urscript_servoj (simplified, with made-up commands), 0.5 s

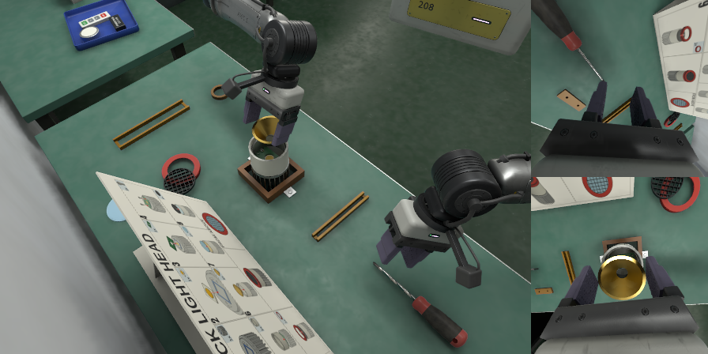R joints 87 43 -83 111 67 -91 -102, 554 -197 996, 38 -9 -92, -20 -98 1, 75. L joints 88 34 -94 91 74 -64 -82, 634 129 940, 38 -18 -91, 52 -77 37, 38. Torso joints 281. Base. Camera 941 120 1537, -43 -37 -82, -57 82 -7
right: servoj([1.5114, 0.7562, -1.4471, 1.9308, 1.1631, -1.5890, -1.7881])
right: rq_move(51)
left: servoj([1.5373, 0.5918, -1.6377, 1.5953, 1.2878, -1.1219, -1.4261])
left: rq_move(151)
set_torso([0.281])
set_base([0.000, 0.000, 0.0000])

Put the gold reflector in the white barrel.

right: servoj([1.4812, 0.7541, -1.4575, 1.9035, 1.1381, -1.5520, -1.8021])
right: rq_move(58)
left: servoj([1.5370, 0.5925, -1.6373, 1.5955, 1.2886, -1.1215, -1.4266])
set_base([0.000, 0.000, 0.0002])
